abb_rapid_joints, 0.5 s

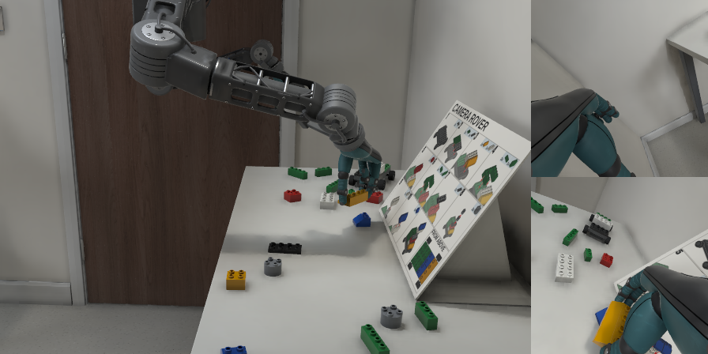R joints -20 62 8 89 96 -55 -61, 416 -508 76, -2 0 -100, 74 68 -1, 61, tips 16 7 124, 23 82 126, 6 82 125, -10 41 61. L joints -27 11 -4 139 1 -74 11, 360 232 121, 1 0 -100, -100 0 -1, 96, tips 15 12 123, 21 -106 124, 4 -106 125, -13 -107 122. Torso joints 384. Base. Camera 158 -1616 449, 6 96 -29, 100 -6 1
T_ROB_R: MoveAbsJ [-20.1,61.9,8.0,89.3,95.7,-55.2,-60.6], vmax, fine, tool0;
T_ROB_R: g_MoveTo 60.5;
T_ROB_R: Set_thumb [15.5,6.5,124.5];
T_ROB_R: Set_index [23.3,82.2,125.6];
T_ROB_R: Set_middle [6.3,82.0,125.3];
T_ROB_R: Set_ring [-9.8,41.3,60.6];
T_ROB_L: MoveAbsJ [-27.3,10.9,-3.6,139.1,1.1,-74.0,11.1], vmax, fine, tool0;
T_ROB_L: g_MoveTo 96.0;
T_ROB_L: Set_thumb [15.0,12.0,123.1];
T_ROB_L: Set_index [21.1,-105.7,124.2];
T_ROB_L: Set_middle [4.0,-106.2,125.3];
T_ROB_L: Set_ring [-12.6,-106.9,121.5];
Set_torso [384.1];
Set_base [0.0,0.0,0.0];

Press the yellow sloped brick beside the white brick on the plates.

T_ROB_R: MoveAbsJ [-1.5,59.3,-6.9,86.4,95.6,-68.3,-74.5], vmax, fine, tool0;
T_ROB_R: g_MoveTo 45.8;
T_ROB_R: Set_thumb [15.0,11.3,124.6];
T_ROB_R: Set_index [23.9,79.4,125.5];
T_ROB_R: Set_middle [6.2,79.7,124.6];
T_ROB_R: Set_ring [-9.8,41.3,61.3];
T_ROB_L: MoveAbsJ [-27.4,10.9,-3.5,139.1,1.2,-73.9,11.1], vmax, fine, tool0;
Set_base [0.1,0.0,0.0];
